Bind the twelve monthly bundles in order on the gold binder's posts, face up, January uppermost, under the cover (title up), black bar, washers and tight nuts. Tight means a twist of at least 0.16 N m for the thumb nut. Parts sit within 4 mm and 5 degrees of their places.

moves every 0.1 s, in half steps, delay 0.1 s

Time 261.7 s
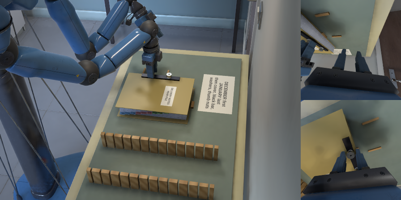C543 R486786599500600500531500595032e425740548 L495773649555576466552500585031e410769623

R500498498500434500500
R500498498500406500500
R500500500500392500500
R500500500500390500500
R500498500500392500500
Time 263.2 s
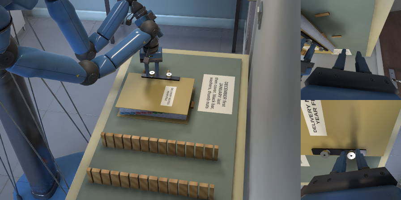C543 R486786599500600500400500491032e425740548 L495773649555576466552500585031e410769623

R498500500500390498500
R498500500500390500500
R500498500500392500500
R500498500500390500500
R500500500500390500500
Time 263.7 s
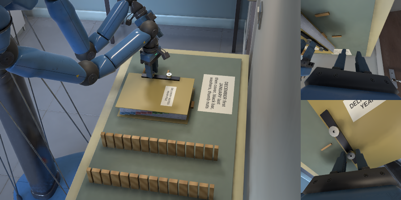C543 R486786599500600500456500410032e425740548 L494773649555576466552500585031e410769623

R500500500500390500500
R500500500500398500468
R500498500500434500500
R500498500500474500500
R500500498500492500500
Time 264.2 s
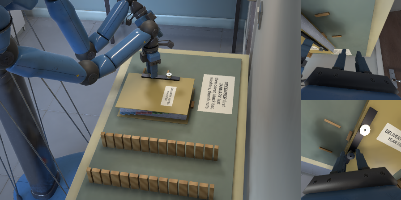C543 R486786599500600500545500411025e425740548 L495773649555576466552500585031e410769623

R498500498500496500500
R498500498500496500500
hold
hold
R500500498500546500500
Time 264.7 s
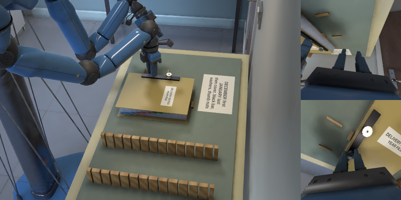C543 R486786599500600500548500412021e425740548 L495773649555576466552500585031e410769623

R500500498500592500500
R498500498500608500500
R498500500500608500500
R498500500500610500500
R500500500500610500500
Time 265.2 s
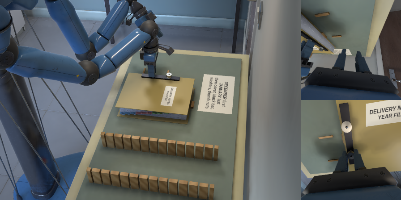C543 R486786599500600500475500403021e425740548 L495773649555576466552500585031e410769623

R500500500500608500500
R500500500500610500500
R500500500500610500500
R500500502500610500500
R500500502500610500500
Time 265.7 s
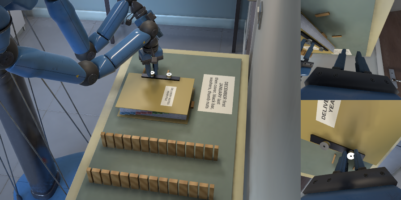C543 R486786599500600500404500473021e425740548 L494773649555576466552500585031e410769623

R502500502500610500500
R502500502500608500500
R502500502500610500500
R502500500500610500500
R504500501500610500500
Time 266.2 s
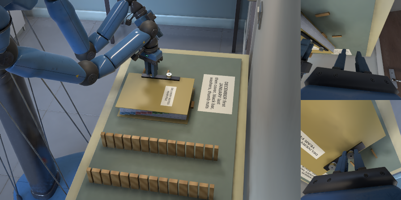C543 R485786599500600500436500576021e425740548 L494773649555576466552500585031e410769623

R504500501500610500500
R504500501500610498500
R504500501500610498500
R504500499500610500500
R504500499500610500500
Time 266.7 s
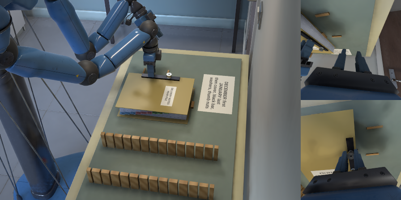C543 R485786599500600500523500597021e425740548 L494773649555576466552500585031e410769623

R504500499500610500500
R504500499500610500500
R502500498498610500500
R503500496498610500500
R503500496500610500500
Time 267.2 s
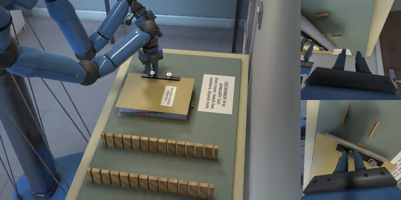C543 R485786599500600500598500519021e425740548 L494773649555576466552500585031e410769623

R503500496500610500500
R501500496500602500510
R501500496500570500500
R500500498500526500500
R500500498500464500500
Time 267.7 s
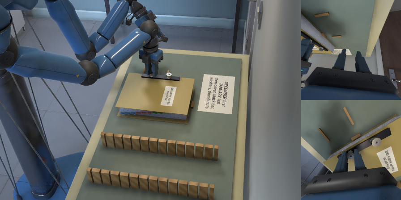C543 R486787599500600500582500442030e425740548 L495773649555576466552500585031e410769623

R500500500500414500500
R500500500500394500500
R500498500500390500500
R498498500500390500500
R498500500500390500500
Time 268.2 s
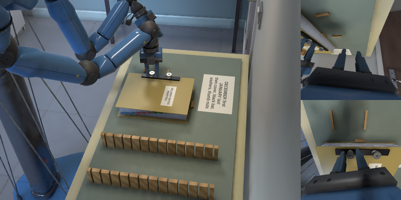C543 R486786599500600500598500520031e425740548 L495773649555576466552500585031e410769623

R500500500500390500500
R500500500500390500500
R500500500500392500500
R500500500500392500500
R500498500500390500500
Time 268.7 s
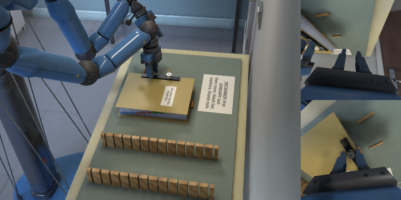C543 R486787599500600500542500591031e425740548 L495773649555576466552500585031e410769623

R500498500500390500500
R498500500500390500500
R498500500500390500500
R500500500500390500500
R500500500500392500500
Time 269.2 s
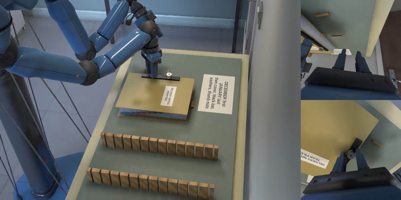C543 R486787599500600500435500576031e425740548 L495773649555576466552500585031e410769623

R500500500500392500500
R500500500500390500500
R500498500500390500500
R500498500500390500500
R500500500500390498500
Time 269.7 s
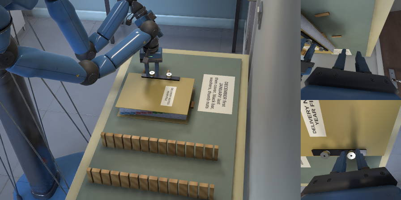C543 R486787599500600500402500482031e425740548 L495773649555576466552500585031e410769623

R498500500500392498500
R498500500500392500500
R500498500500390500500
R500498500500390500500
R500500498500390500500
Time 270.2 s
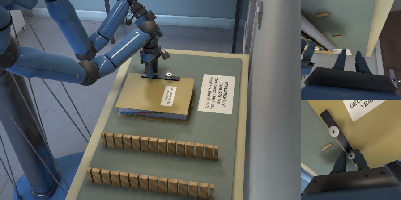C543 R486787599500600500456500410031e425740548 L495773649555576466552500585031e410769623

R500500500500390500500
R500500500500398500468
R500498500500430500500
R500500500500468500500
R500500500500490500500
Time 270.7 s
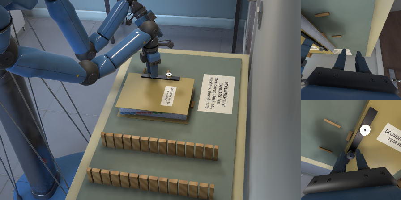C543 R486787599500600500544500410031e425740548 L495773649555576466552500585031e410769623

hold
hold
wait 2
R500500498500540500500
R500500498500578500500
R500500498500592500500
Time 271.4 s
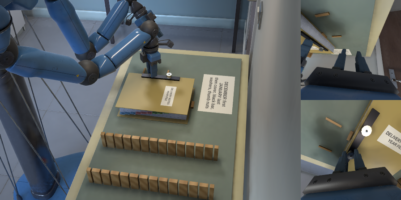C543 R486787599500600500537500407022e425740548 L494773649555576466552500585031e410769623

R498500498500594500500
R500500500500594500500
R500500500500594500500
R500500500500594500500
R500500500500594500500
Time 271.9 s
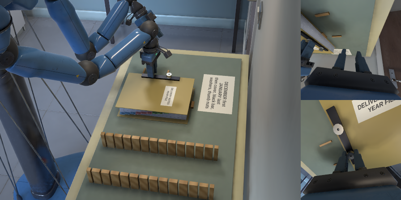C543 R486787599500600500445500417022e425740548 L494773649555576466552500585031e410769623

R500500500500594500500
R500500500500594500500
R500500500500594500500
R500500502500590500500
R502500502500566500500
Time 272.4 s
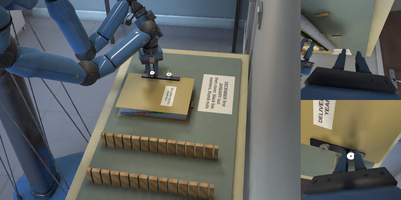C543 R485787599500600500402500481022e425740548 L494773649555576466552500585031e410769623

R502500502500542500500
R502500500500530500500
R502500500500528500500
R502500500500528500500
R502500500500528500500
